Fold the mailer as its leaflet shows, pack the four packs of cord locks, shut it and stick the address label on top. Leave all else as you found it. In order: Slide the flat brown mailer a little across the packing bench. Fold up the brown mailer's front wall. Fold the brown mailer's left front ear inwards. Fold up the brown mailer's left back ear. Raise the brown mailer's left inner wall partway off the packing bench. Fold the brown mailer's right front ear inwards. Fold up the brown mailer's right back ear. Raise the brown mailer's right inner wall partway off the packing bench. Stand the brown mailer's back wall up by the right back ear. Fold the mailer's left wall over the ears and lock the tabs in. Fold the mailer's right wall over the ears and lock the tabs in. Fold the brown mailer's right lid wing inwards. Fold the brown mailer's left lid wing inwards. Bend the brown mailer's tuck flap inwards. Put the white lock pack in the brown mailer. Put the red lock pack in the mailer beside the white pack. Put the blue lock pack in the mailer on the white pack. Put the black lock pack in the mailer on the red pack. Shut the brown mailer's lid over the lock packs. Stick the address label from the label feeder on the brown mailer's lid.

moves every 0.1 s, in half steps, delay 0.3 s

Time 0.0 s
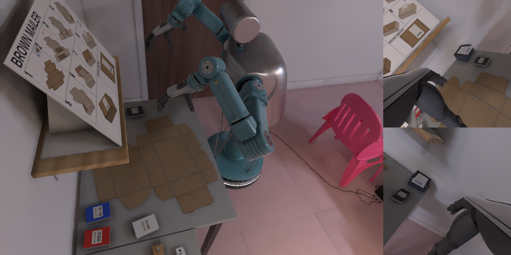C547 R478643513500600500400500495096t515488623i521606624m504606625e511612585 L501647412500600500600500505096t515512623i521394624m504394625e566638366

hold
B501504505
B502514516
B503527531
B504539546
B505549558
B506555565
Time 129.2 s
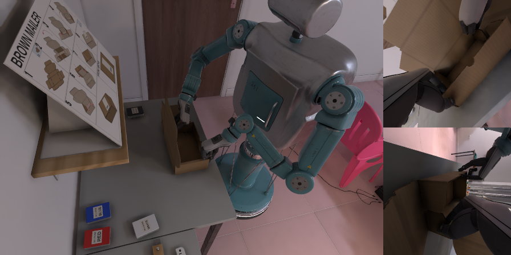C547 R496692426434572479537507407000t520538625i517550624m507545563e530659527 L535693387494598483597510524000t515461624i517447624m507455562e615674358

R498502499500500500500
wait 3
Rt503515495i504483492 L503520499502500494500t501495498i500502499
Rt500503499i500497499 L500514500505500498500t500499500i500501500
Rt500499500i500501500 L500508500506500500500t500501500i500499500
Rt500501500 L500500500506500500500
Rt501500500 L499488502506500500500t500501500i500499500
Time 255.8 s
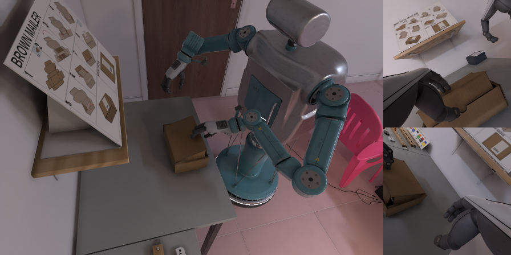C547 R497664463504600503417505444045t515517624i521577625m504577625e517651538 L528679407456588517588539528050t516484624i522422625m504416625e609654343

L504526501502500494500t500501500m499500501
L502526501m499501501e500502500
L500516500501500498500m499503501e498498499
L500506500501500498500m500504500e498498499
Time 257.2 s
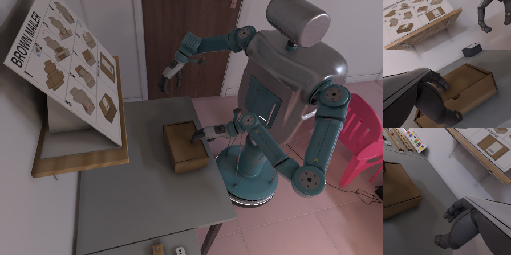C547 R491665462500600493418496443042t515519624i521575625m504576625e519652541 L530686408467592520592527529062t515491624i522416625m504412625e609655343

R392520512449498529500t500503500i500498500m500499500 L491476497512500466500m501499500
R391522514449496529500t500500501i500499500m500499500 L484478492506504470500
R396522512452496527500t500504500i500496500m500495500 L477480487502510475500t500498500i499502500m501500500
R418518509463500521500m500495500 L476486485501512485500t500495500i499503500m500502500
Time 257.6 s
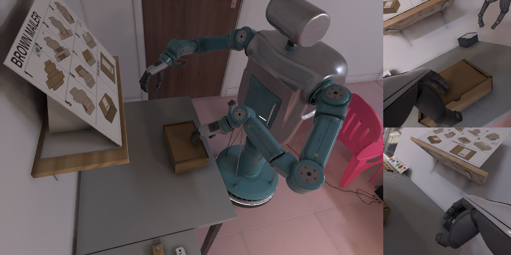C547 R468668464482589459423461449035t515522624i521572625m504573625e530656555 L530682408491595528595500530059t515491624i522416625m503418625e603648343

R442512509476502515500t500501500i500499500m500499500 L478490486499512496500t500498500i500502500m500501500
R457510506483502511500t500505499i500498500m500500499 L480494484496512501500
R459510507484502509500t500501500m500498500 L478494484496512501500e494484500
R463512504485500507500t500502500m500499500 L478496486496512499500
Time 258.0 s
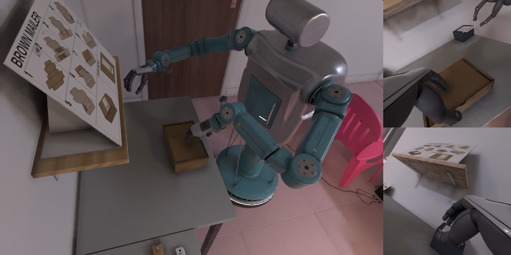C547 R448671465471569434433436463028t515526624i521568625m504568625e532658554 L526679405508595530596485523055t516488624i521418625m504418625e597642344

R460520500487500508500t500505499i500497499m500497500 L474492478494518500500t500498500i500501500
R455536495488500509500t500499500i500500501m500499500 L463490468491528501500t500493500i500505500m500502500
R459548490492500506500i500501500 L460488458490536503500t500499500i500501500m499500500
R466548488 L466486454489542507500t500495500i500504500m500503500
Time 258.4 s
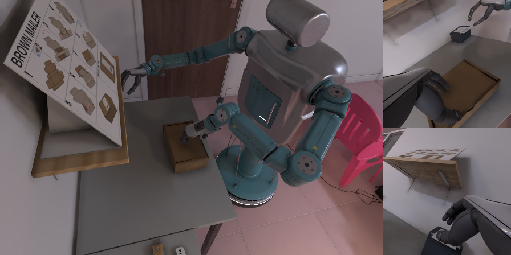C547 R440673465466559427437428471025t515528624i521567625m504568625e532667545 L521678402511596526598485514055t516488624i521418625m504418625e595639344

R479534493 L480486450487546512500t499500500i500502500m500502500
L488488445488548515500t500497500m500501500
R498504499 L492488444488550515500t500493499i500505500m500502500
L494488445488552515500t500499500i500501500m500501500
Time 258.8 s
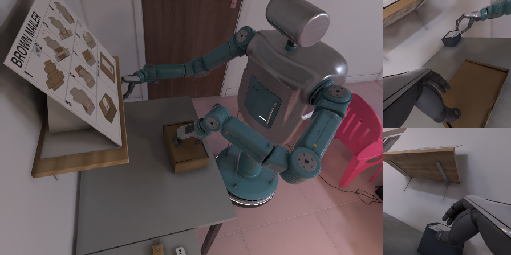C547 R432682463465554424439425475025t515527624i521567625m504567625e530674528 L514675392513598516599488488048t516484624i521422625m504420625e593636344

L497490444488552517500t500496500i500503500m500503500
L497490444488552517500t500502500i500499500m500503500
L497490444486550514500t500501500i499500500m501500500
L494490445486550514500i500501500m500502500
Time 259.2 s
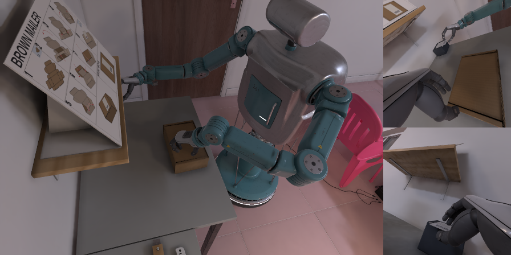C547 R431683463465554424439425475025t515527624i521567625m504567625e530674525 L512672380506600504589497454042t515480624i521425625m504422625e596634342

L497492456489540513500i500501500
L497496478495522507500
hold
hold
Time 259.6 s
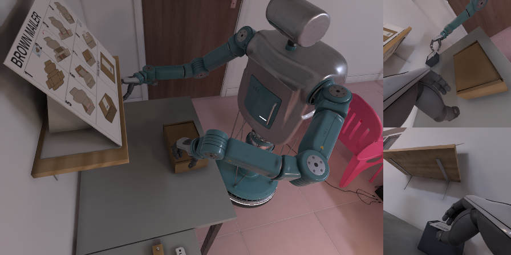C547 R431683463465555424439425475025t515527624i521567625m504567625e529674526 L511670368494600495567500425041t515481624i521426625m504424625e597634342

hold
R487502493t500501500i500501500
R473504486500502500500t500505499i500498500m500499500
R467506484t500501500i500499500 L500500500
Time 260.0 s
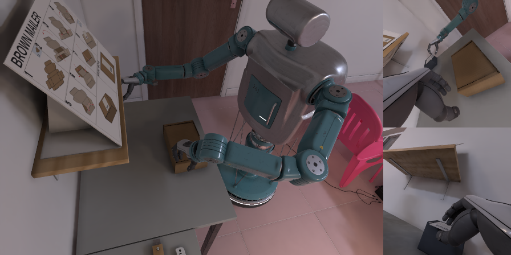C547 R431683463465555424439425475025t515527624i521567625m504567625e529674526 L511670366492600494562500422040t515481624i521426625m504425625e596634342

R471506485t500503500i500496500m500496500
Rm500496500
Rt500503500i500496500m500496500
R504498501t500503500i500496500m500496500
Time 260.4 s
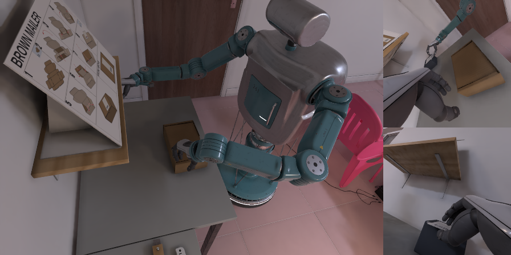C547 R426684461464554424439425475022t515529624i521566625m504566625e526672520 L511670366492600494562500422040t515481624i521426625m504425625e596634342

R504496501t500503500i500496500m500496500
R503496503t500503500i500496500m500496500
R503496503t500503500i500496500m500496500
R504496501t500503500i500496500m500496500
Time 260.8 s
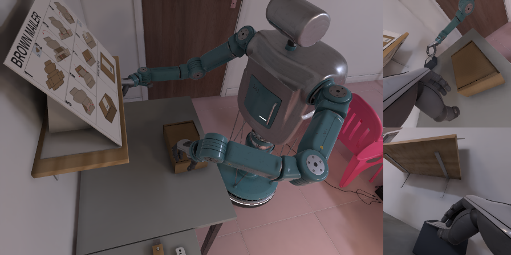C547 R425684460464555424439425475014t515532624i521561625m504560625e524670518 L511670366492600494562500422040t515481624i521426625m504425625e596634342

Rt500503500i500496500m500495500
Rt499503500i500496500m500495500
Rt499504500i500496500m499500500
Ri500496500m500501499
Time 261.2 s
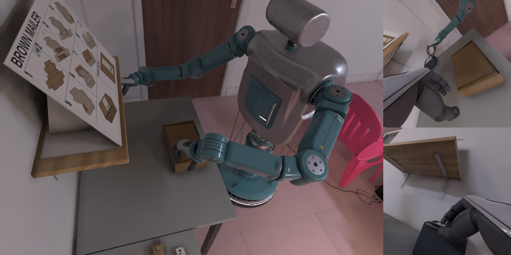C547 R426683460464555424439425475005t516536624i521556625m504555625e525671519 L511670366492600494562500422040t515481624i521426625m504425625e596634342

Rt500505500
Rt500502499i500499499m500497499
R500500500t500506498i500496498m500494499
R500492500t501511496i499493497m500493498
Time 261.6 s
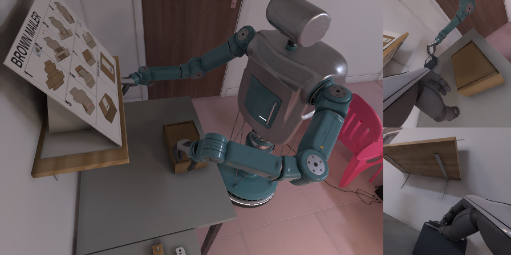C547 R426683460464554424439425475001t515538624i521552626m504556626e525671520 L511670366492600494562500422040t515481624i521426625m504425625e596634342

R504484501t501512495i499493497
R507472505t502512495i499492497
R511464506t501511496e504498536
R513456505t501510497e503494544 Le501492496
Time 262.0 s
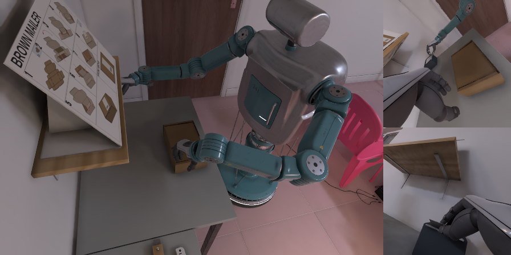C547 R426682460464555424439425475000t515540624i521551625m504554626e525671520 L511670366492600494562500422040t515481624i521426625m504425625e596634342

R517450506e505490546
R522438510e506482553
R529434513e505474563
R534432512e504462572
